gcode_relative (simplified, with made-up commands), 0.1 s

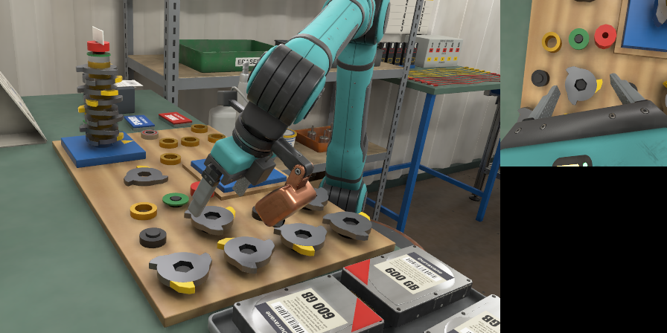R 621 477 929, 23 -39 -89, -85 -52 1, 94. Camera 833 1107 1255, -35 -86 -38, -93 35 8

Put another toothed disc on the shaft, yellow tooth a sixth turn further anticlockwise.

G91 G1 X0.4 Y0.1 Z-2.9
